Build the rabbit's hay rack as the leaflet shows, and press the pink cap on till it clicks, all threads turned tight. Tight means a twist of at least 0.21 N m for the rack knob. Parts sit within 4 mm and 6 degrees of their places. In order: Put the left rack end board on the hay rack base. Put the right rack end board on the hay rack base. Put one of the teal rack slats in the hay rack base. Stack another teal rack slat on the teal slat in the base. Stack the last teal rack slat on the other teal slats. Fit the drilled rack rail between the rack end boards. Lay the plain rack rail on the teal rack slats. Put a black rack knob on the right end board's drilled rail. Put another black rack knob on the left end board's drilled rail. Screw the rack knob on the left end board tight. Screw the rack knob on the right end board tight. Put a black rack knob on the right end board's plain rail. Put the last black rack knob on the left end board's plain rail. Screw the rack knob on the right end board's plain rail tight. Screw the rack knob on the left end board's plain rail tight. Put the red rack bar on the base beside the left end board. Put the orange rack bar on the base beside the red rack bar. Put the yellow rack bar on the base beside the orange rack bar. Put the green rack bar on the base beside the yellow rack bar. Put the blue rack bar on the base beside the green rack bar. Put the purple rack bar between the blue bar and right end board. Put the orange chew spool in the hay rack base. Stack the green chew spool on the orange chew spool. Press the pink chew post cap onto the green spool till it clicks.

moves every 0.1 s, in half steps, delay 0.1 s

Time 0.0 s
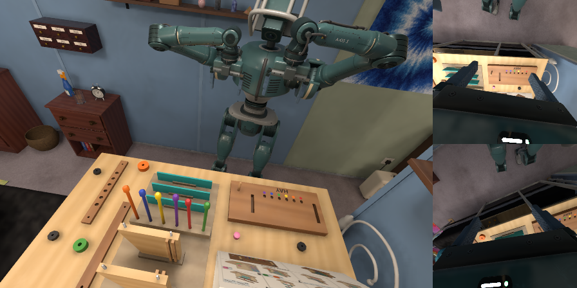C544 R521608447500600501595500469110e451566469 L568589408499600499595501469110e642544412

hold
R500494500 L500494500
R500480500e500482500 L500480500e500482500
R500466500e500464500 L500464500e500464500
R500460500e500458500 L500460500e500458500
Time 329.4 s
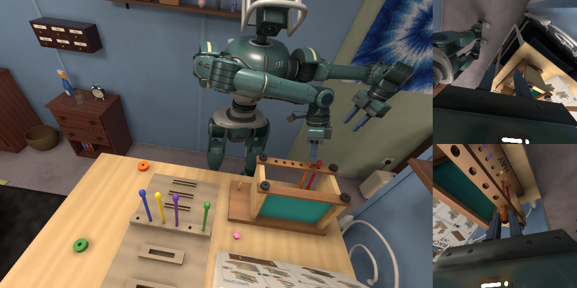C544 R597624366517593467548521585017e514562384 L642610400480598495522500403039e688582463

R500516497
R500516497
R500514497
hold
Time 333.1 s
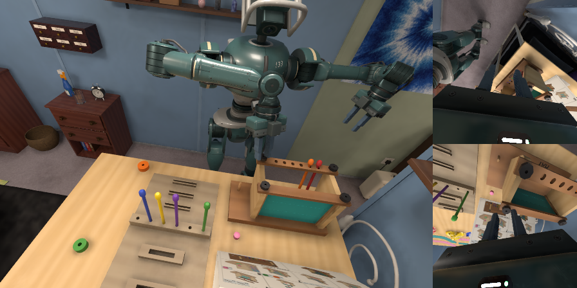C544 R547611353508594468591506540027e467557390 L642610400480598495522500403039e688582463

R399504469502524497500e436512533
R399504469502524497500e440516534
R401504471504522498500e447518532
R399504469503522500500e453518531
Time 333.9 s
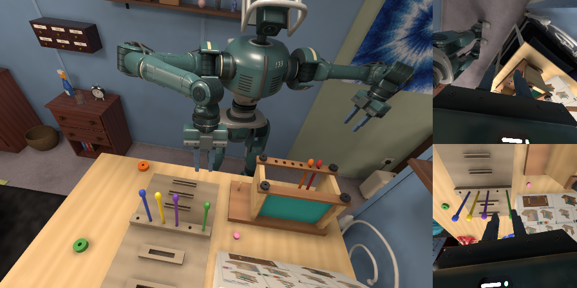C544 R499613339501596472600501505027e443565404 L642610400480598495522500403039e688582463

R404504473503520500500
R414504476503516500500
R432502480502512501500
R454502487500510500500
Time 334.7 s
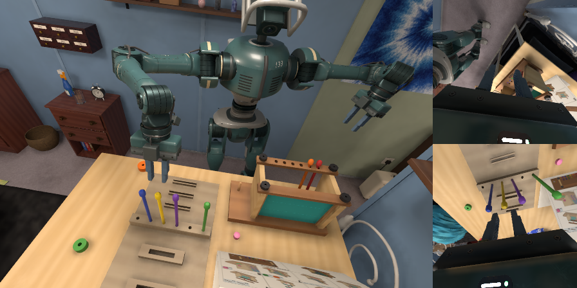C544 R472614330497597474599499486027e437569409 L642610400480598495522500403039e688582463

hold
hold
R500510497502500501507e503494500
R498524493
R497540488500502500500
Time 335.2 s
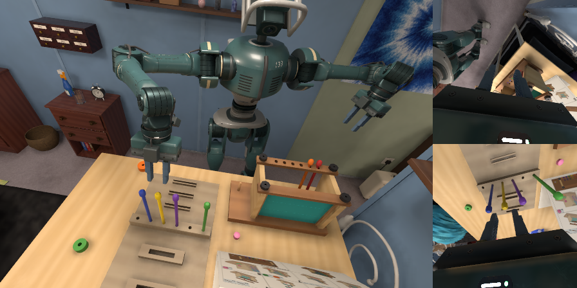C544 R472616330496597475599500486033e437569409 L642610400480598495522500403039e688582463

R497552485
R497554485
R498548486
R499536492
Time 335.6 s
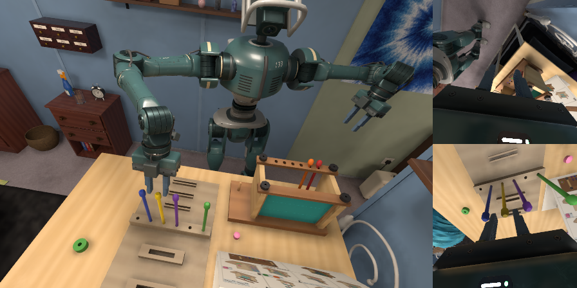C544 R471625327496597475599500485034e438572407 L642610400480598495522500403039e688582463

R499524494
R498510496
R498502499
hold
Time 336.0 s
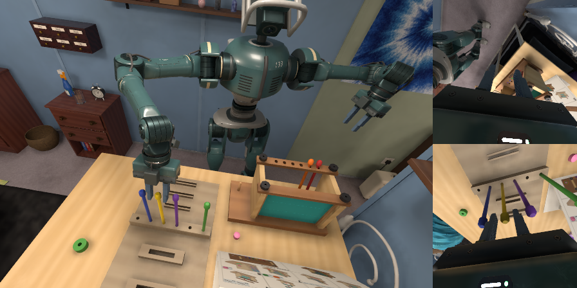C544 R471631326496597475599500485034e438574406 L642610400480598495522500403039e688582463

hold
R500500500500500500466
hold
hold
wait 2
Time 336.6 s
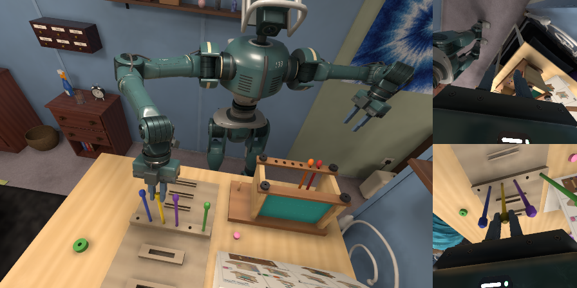C544 R471631326496597475599500485018e438574406 L642610400480598495522500403039e688582463

hold
R502494501
R502482501
R500468500
R500456500
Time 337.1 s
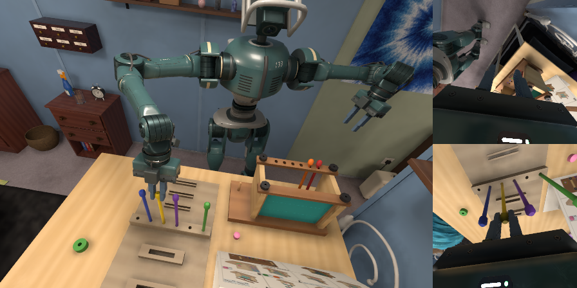C544 R471629326496597475599500485017e438573406 L642610400480598495522500403039e688582463

R503448502500500503500
R505442507502500504500
R516438515503500505500e511470496
R533434529505500507500e514460498
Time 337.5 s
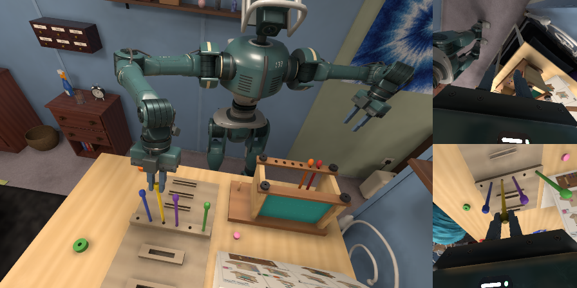C544 R471620326495597475599501485017e439569406 L642610400480598495522500403039e688582463

R550434539507500508500e519464492
R565438543507500508500e523466490
R575446544503492505500
R581450543502478504500
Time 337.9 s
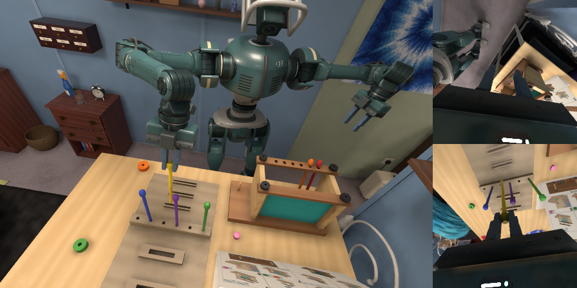C544 R482604334489597479599508486017e443561405 L642610400480598495522500403039e688581463

R585454541500470503500
R587458538499468502500
R591462536497466500500
R592464534497466500500e534470489
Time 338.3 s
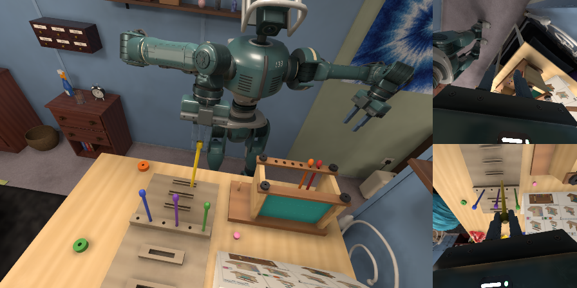C544 R500593344491597477599510506017e449555403 L642610400480598495522500403039e688582463

R594466536497466500500e540468488
R597468535497466500500e542472485
R594470533496466499500e545474485
R597472532496466499500
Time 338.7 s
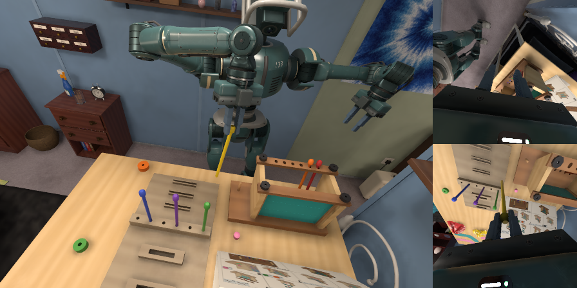C544 R519586351496596473595511528017e458549400 L642610400480598495522500403039e688582463

R597476532496468499500
R597478532494468501500
R598480534493468499500
R600484535493470499500e563478491
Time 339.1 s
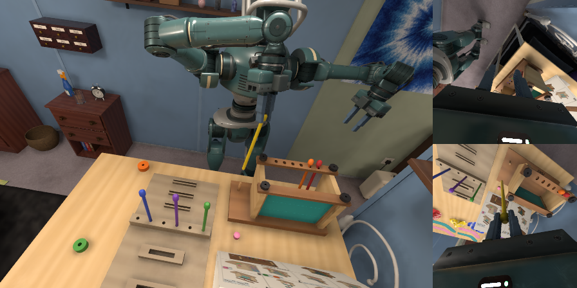C544 R543580359504595469583513553017e470544396 L642610400480598495522500403039e688582463

R598488537494470501500e568478495
R598490537494470501500e571482494
R598494537493472499500e569488496
R597500538493472499500e572492498
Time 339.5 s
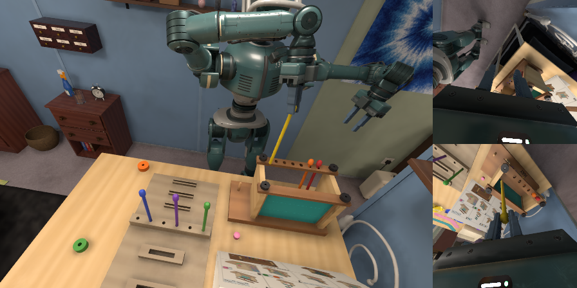C544 R565577367511594467569517571017e485539394 L642610400480598495522500403039e688581463

R592506539492474501500e571494500
R583510537493478502500e566496503
R563514529496482502500
R541510519497488500500
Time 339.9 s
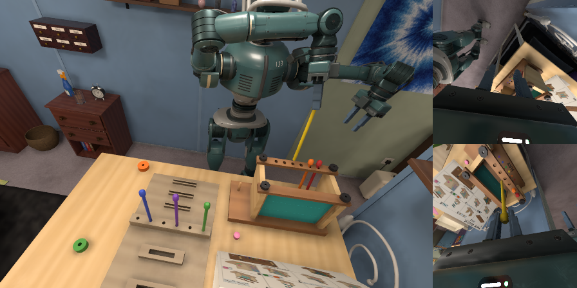C544 R583577375517592465555521581017e502538394 L642609400480598495522500403039e688581463

R520506510
hold
hold
R500500500
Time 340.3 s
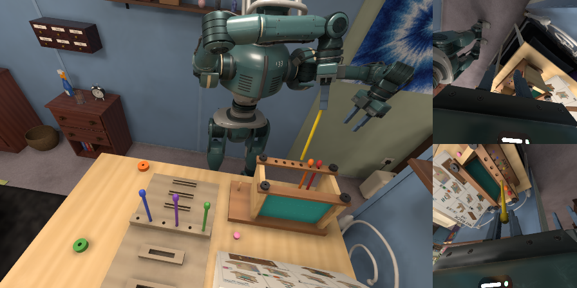C544 R591579378519592464549523584017e506538395 L642610400480598495522500403039e688582463

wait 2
R501508496498498499500
R502516491500498497500
R500520490500498497500
R499520492
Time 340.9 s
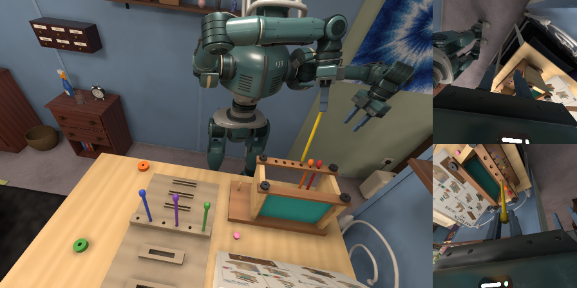C544 R591581378520591464548523584017e506539394 L642610400480598495522500403039e688582463

R499518494
R500514497
R500508497
hold
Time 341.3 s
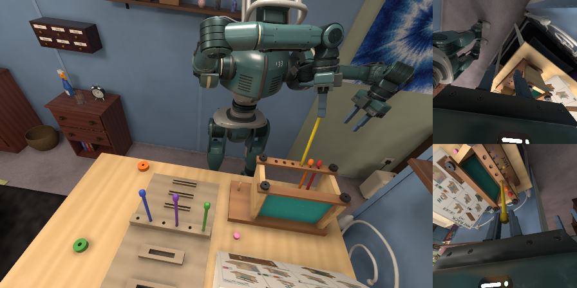C544 R591585376521591464548522585017e505541393 L642610400480598495522500403039e688582463

hold
hold
R500510497
R499526494
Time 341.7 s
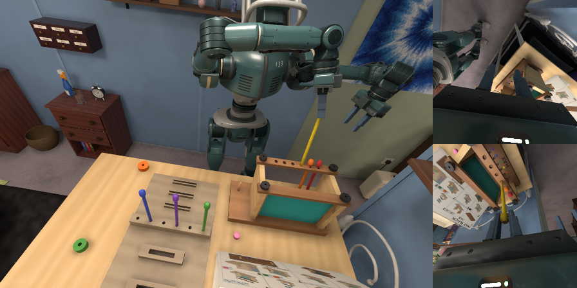C544 R591585376521591464548522585017e505541392 L642610400480598495522500403039e688582463

R499546489
R497562485503500500500
R496570482
R498570483
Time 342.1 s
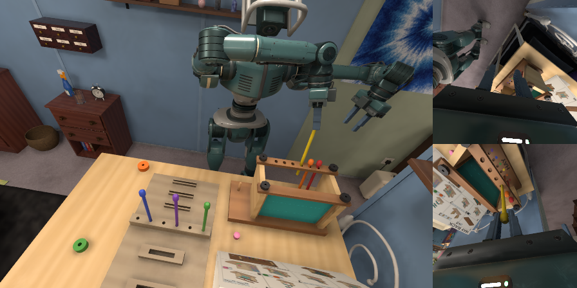C544 R591595374521591465548522585017e505545390 L642610400480598495522500403039e688582463

R498572483e498526486
R498572483e500526487
R498572483503500500500
R497566485
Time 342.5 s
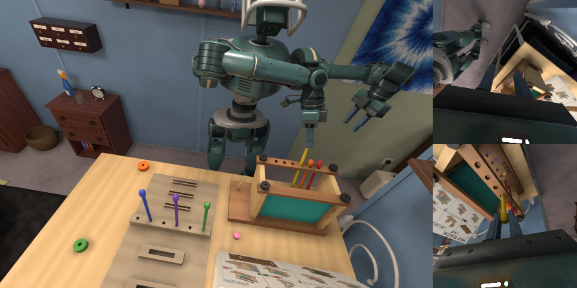C544 R590613369521592465548521585017e505552386 L642610400480598495522500403039e688582463

R499550489
R498532493
R500514497
hold
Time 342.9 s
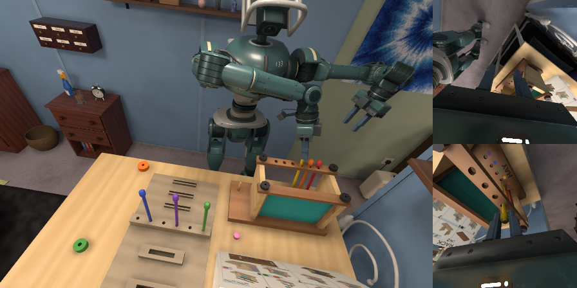C544 R590623367521592466548520585017e505558384 L642610400480598495522500403039e688582463

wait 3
R500500500
R500502500500500503500
R501506498502500504500
R502508497503502505500
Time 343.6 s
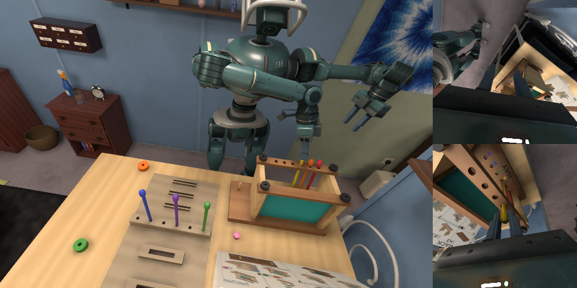C544 R590623367520592466548521585017e505558383 L642610400480598495522500403039e688582463

R501508498
R500508497502500504500
R500510497
R500514497
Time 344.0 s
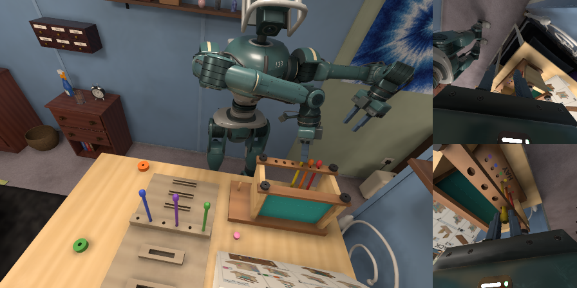C544 R590625366517593468548521585017e507559383 L642610400480598495522500403039e688582463

R500514497
R500512497
R498508499
hold
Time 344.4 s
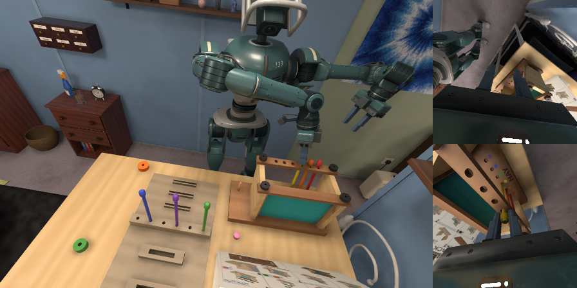C544 R590628366517593468548520585017e508561383 L642610400480598495522500403039e688582463

R500500500
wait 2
R500502500
R500506497
R500508497
R500506500
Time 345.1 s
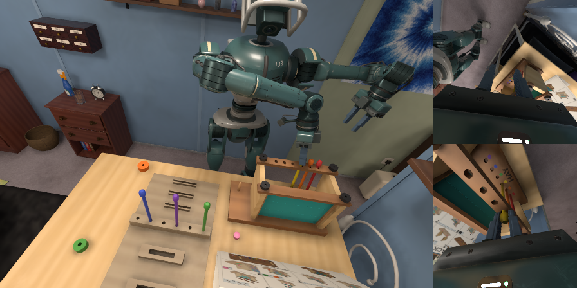C544 R590629366517593468548521585017e508561383 L642610400480598495522500403039e688582463

R500504500
hold
hold
R500502500500500500510
hold
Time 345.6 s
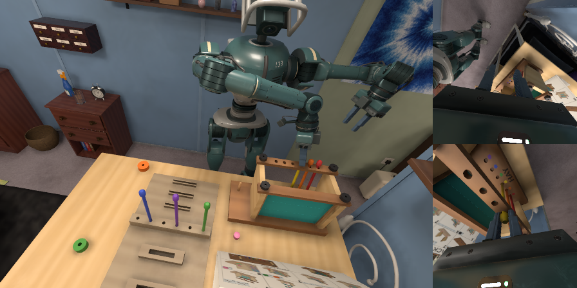C544 R590629366517593468548521585017e508561383 L642610400480598495522500403039e688582463

hold
hold
R500496500
R500484503
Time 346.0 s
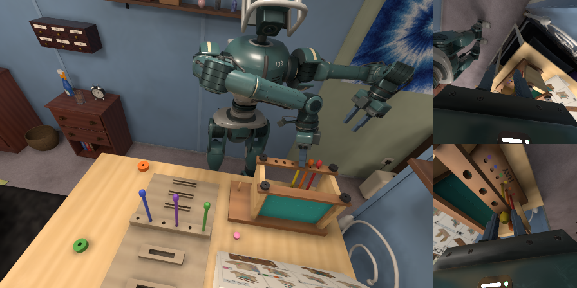C544 R590630366517593468548521585027e508562383 L642610400480598495522500403039e688582463

R501468506
R501456508
R492454507
R482458501
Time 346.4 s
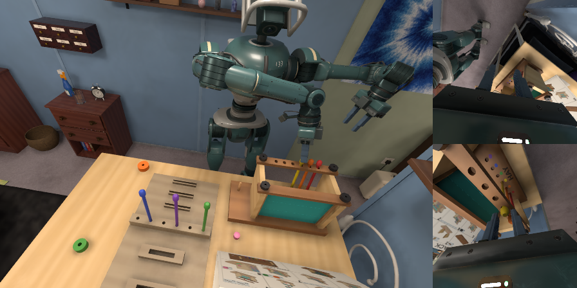C544 R590623367517593468548521585027e507559384 L642610400480598495522500403039e688582463

R461464488501506498500
R438468472502512497500
R420474463504522495500e427486506
R412482459503534492500
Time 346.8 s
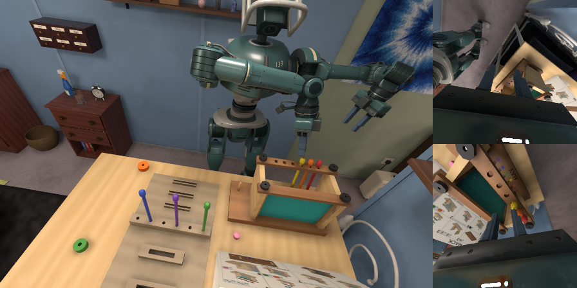C544 R582615364516593468552519583027e498555384 L642610400480598495522500403039e688582463

R411488455505542491500
R409494454505542491500
R406498452506542492500
R407500453506542492500
